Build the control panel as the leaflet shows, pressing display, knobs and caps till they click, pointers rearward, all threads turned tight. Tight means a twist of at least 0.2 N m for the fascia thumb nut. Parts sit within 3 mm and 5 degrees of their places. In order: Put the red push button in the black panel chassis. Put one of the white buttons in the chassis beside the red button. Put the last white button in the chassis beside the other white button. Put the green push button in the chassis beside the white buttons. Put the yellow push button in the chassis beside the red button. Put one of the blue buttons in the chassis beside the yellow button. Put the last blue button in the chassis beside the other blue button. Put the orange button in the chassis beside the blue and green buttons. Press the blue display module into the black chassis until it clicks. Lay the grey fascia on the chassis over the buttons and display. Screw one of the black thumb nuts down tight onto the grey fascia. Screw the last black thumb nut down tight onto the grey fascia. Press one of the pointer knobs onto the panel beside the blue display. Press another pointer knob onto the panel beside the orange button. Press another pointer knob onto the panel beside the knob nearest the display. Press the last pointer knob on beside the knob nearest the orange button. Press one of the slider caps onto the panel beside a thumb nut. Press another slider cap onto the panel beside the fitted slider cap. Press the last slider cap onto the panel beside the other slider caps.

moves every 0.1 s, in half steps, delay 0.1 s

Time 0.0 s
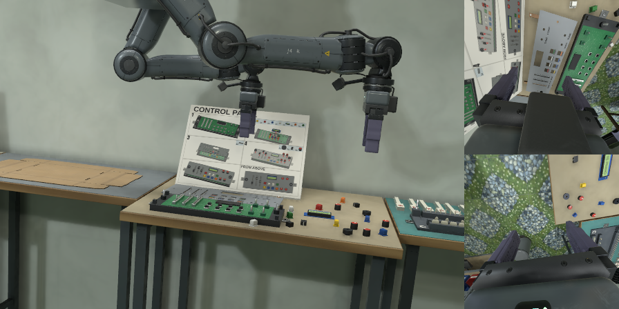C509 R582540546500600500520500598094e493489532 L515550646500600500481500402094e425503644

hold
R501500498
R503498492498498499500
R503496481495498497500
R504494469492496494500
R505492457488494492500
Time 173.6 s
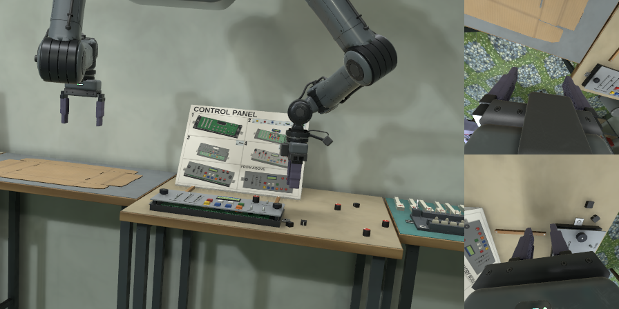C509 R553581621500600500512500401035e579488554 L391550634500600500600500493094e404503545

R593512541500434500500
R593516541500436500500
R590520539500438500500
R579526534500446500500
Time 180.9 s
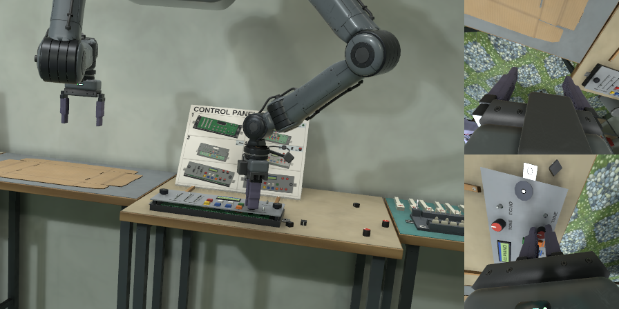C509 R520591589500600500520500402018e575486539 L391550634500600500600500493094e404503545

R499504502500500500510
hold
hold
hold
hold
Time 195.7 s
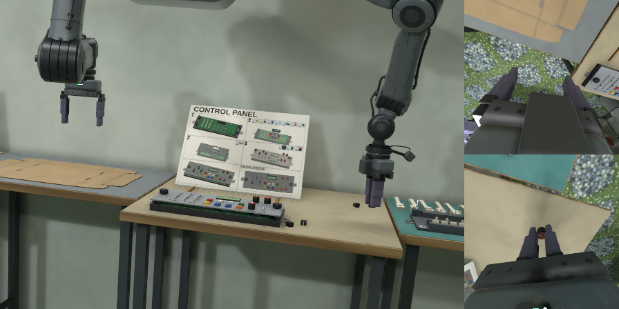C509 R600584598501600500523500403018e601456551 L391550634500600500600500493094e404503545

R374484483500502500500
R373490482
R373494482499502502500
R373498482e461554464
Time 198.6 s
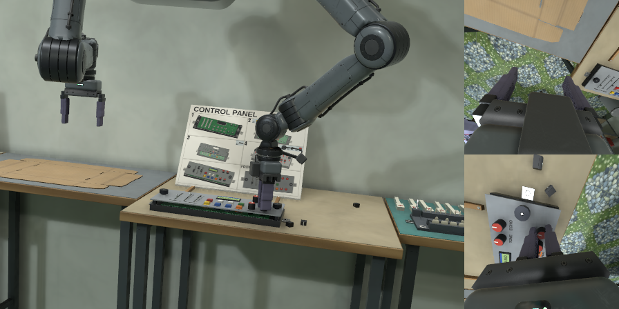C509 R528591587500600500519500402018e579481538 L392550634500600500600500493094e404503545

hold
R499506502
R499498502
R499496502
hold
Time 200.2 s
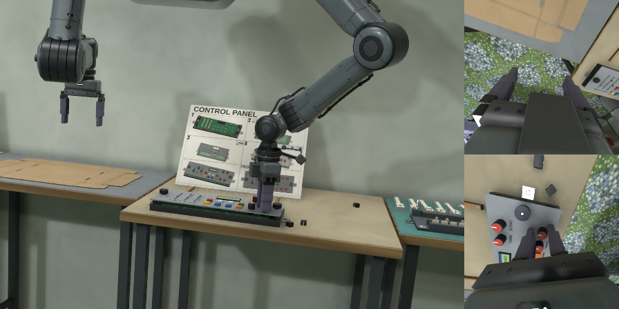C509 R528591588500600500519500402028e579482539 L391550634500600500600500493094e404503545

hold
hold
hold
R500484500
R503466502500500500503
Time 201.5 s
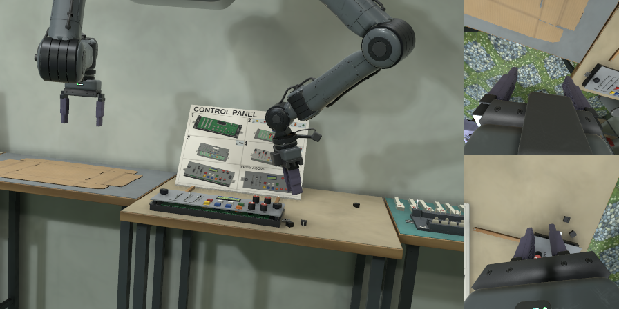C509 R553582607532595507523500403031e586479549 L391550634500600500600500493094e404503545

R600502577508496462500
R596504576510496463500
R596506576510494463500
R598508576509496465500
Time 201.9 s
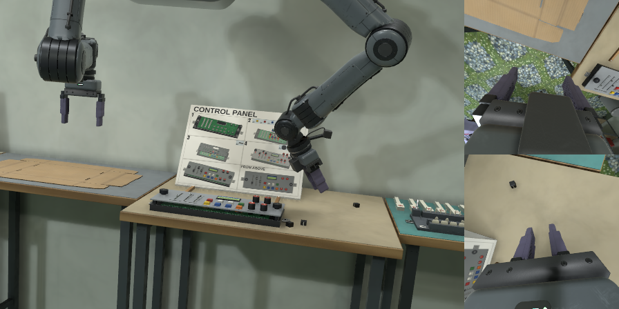C509 R574582625556581516527500404031e591477569 L391550634500600500600500493094e404503545

R595514574511496466500
R590518570511494466500
R577520564510496471500
R561524553508496477500
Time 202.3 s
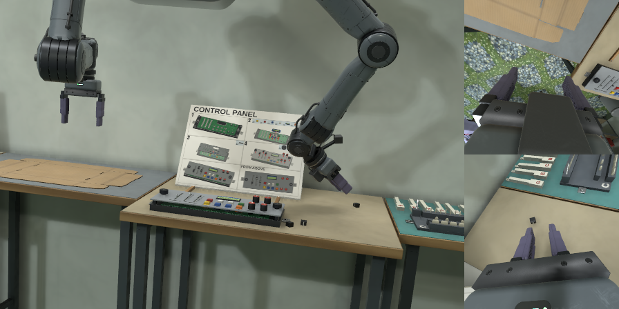C509 R596585641575562523530500405031e589479586 L391550634500600500600500493094e404503545

R540530534504496483500
R520530516501498491500
R506520506
hold
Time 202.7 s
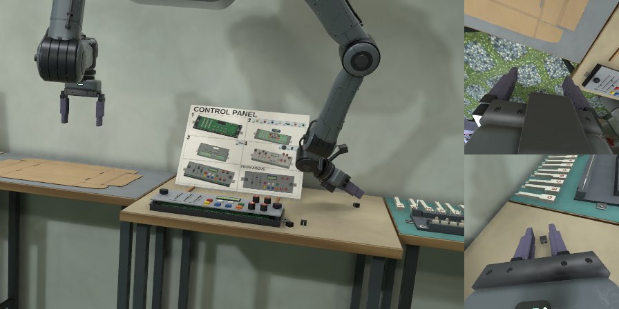C509 R607590650582550527532500405031e580485595 L391550634500600500600500493094e404503545

hold
hold
hold
hold
hold
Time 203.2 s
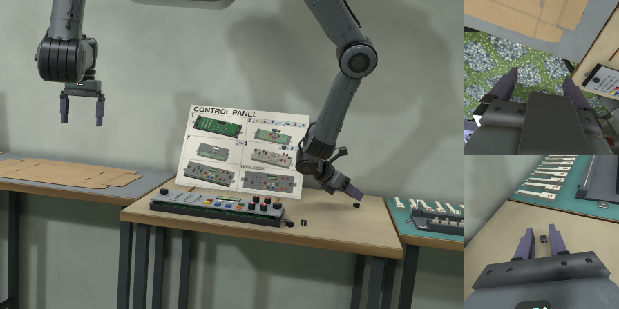C509 R607591650582550527532499405031e580485595 L391550634500600500600500493094e404503545

R499502497
hold
hold
hold
R499514502502496501500
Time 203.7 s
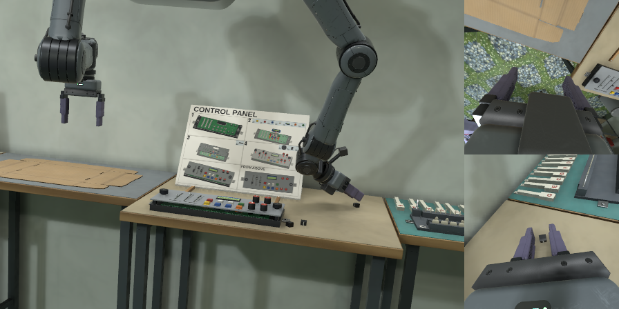C509 R607592650582550527532499405031e579486595 L391550634500600500600500493094e404503545

R499528502502492501500
R497528501500494500500
R497520501
R500510500
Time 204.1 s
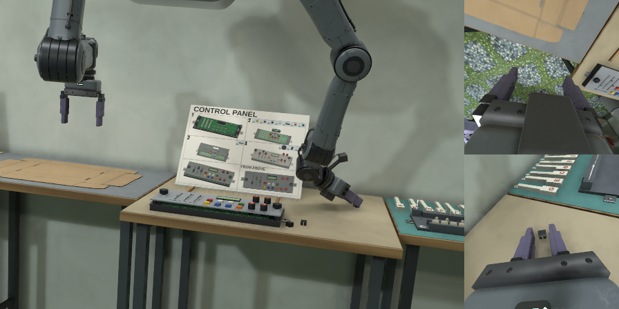C509 R606597650581550531536500407031e576488595 L391550634500600500600500493094e404503545

hold
hold
R500500500500500500469
hold
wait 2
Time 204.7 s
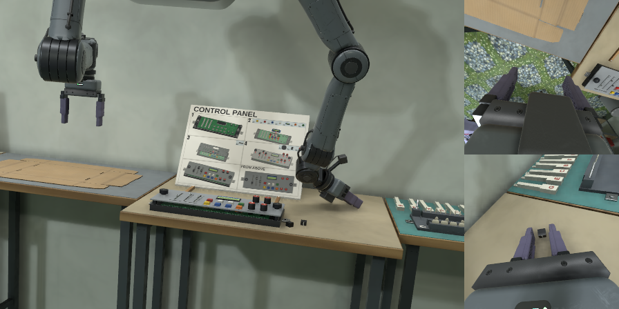C509 R606597650581550531536500407031e575489596 L391550634500600500600500493094e404503545

hold
hold
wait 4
R502500501
hold
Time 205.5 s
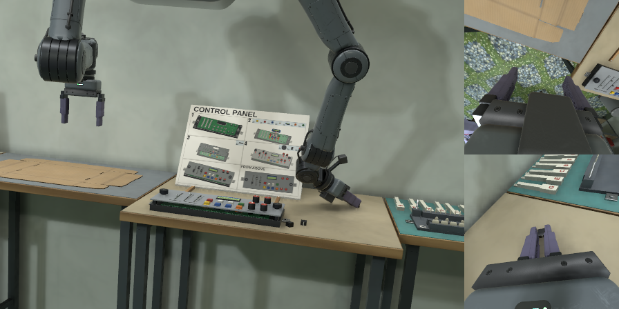C509 R606597650581550531536500407015e575489596 L391550634500600500600500493094e404503545

hold
hold
R500484500
R498470499
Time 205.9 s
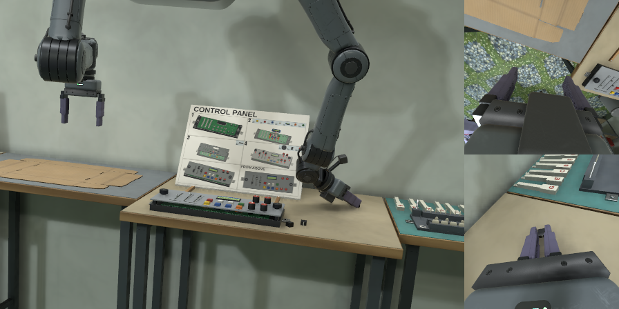C509 R606597650581550531536500407015e575489596 L391550634500600500600500493094e404503545

R483460493498502506500
R458458486495504514500
R429462476493508522500
R404470467490512529500
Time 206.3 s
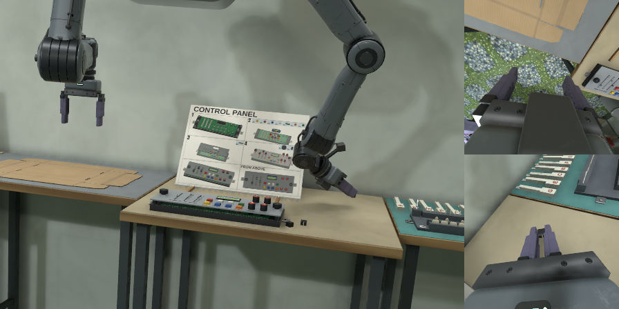C509 R600588648578557528533500406015e583482593 L391550634500600500600500493094e404503545

R389476464489514534500
R383480462490514537500
R380484463490514537500
R380488460492514538500
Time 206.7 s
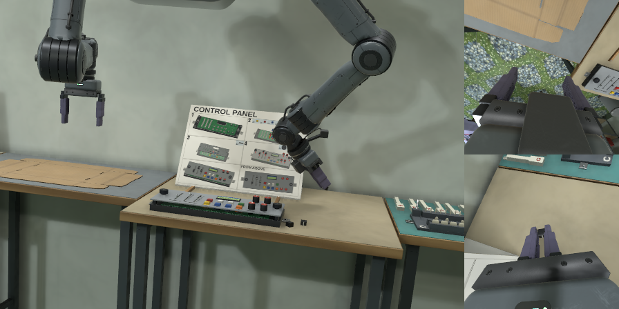C509 R575583640562577515524500403015e586483579 L391550634500600500600500493094e404503545

R380490460493514539500
R381492458493514539500
R380494460495514540500
R380496460495516540500
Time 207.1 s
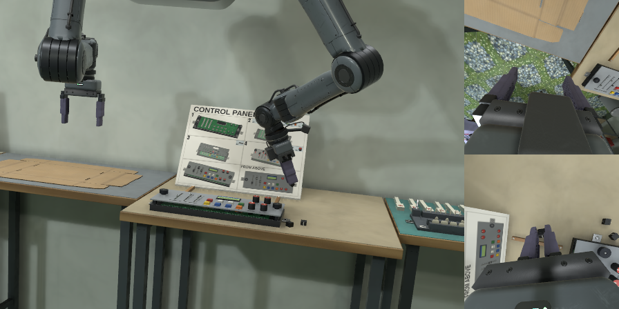C509 R548580631537593505513500401015e572494558 L391550634500600500600500493094e404503545

R380498460496516538500
R380500460498514539500
R380500460499514540500e368508431
R378500459502514540500e364496437
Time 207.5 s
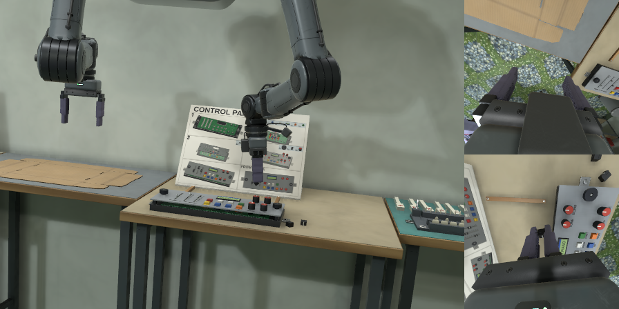C509 R521580622507600500502500400015e545502540 L391550634500600500600500493094e404503545

R377502461502514540500
R379504462503514538500
R380508463503514538500
R386510462505514539500e431474477
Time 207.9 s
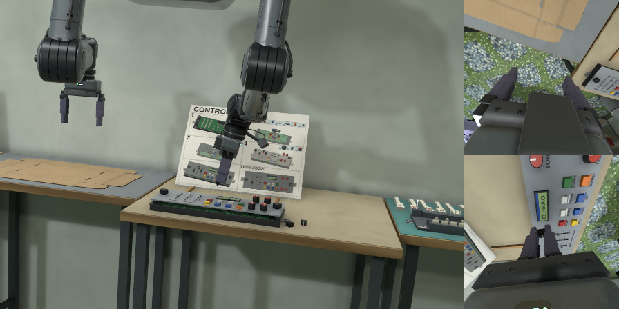C509 R494581613477597502491500400015e516499528 L391550634500600500600500493094e404503545

R395512466505512535500e476482482
R415514469504510529500e506492487
R437518479503508521500e509498494
R460518488503504514500
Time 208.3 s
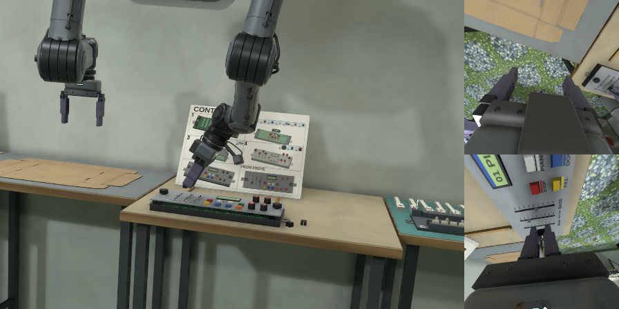C509 R473584605455589508482500402015e508495524 L391550634500600500600500493094e404503545

R482510495
R497504498
hold
R500500500
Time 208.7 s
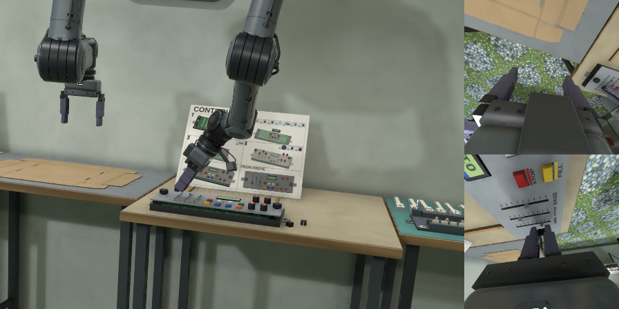C509 R469586604451587510480500402015e509495524 L391550634500600500600500493094e404503545

hold
R500504500
R501510498
R501514498
R500514500
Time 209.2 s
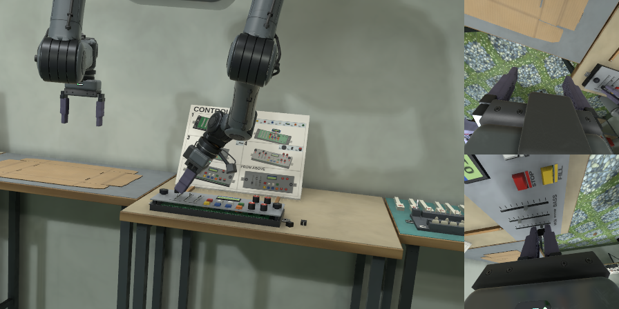C509 R469587604451587510481500402015e509495524 L391550634500600500600500493094e404503545

R500512500
R500508500
R500504500
hold
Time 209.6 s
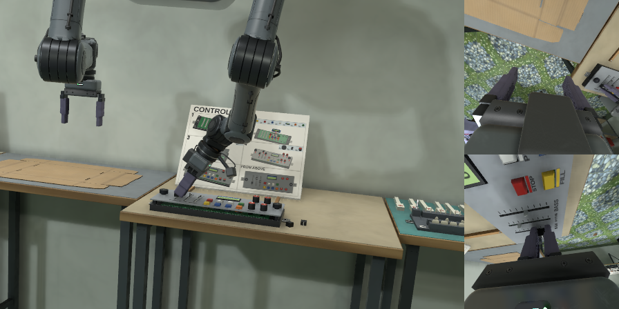C509 R469589604451587510481500402015e510496525 L391550634500600500600500493094e404503545

hold
R502506501
R502512501
R500512500
R501516503
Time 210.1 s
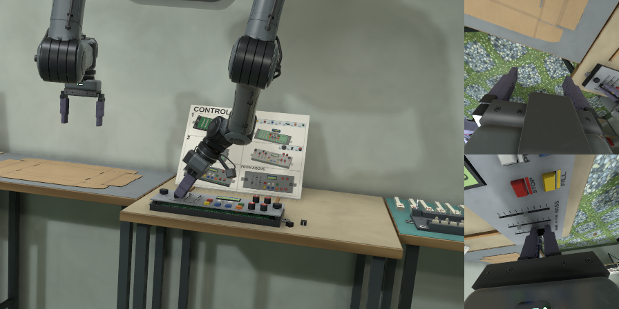C509 R469590604451586510481500402015e510496526 L391550634500600500600500493094e404503545

hold
hold
hold
R502506501
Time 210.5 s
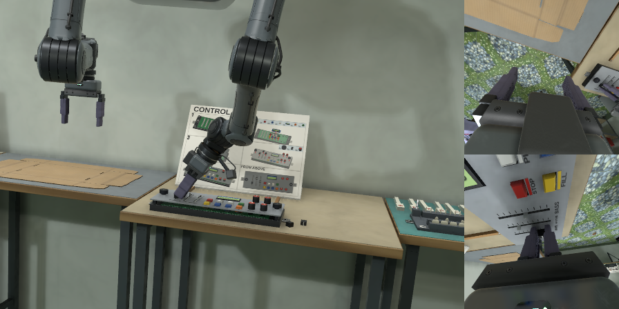C509 R469590604450586510481500402015e510496526 L391550634500600500600500493094e404503545

R502498501
R502496501
hold
hold
R501500503
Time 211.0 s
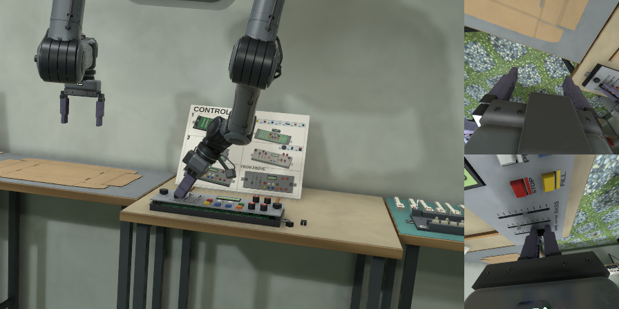C509 R469590604451587510481500402015e510496525 L391550634500600500600500493094e404503545

R501504503
hold
R502504501500502500511
hold
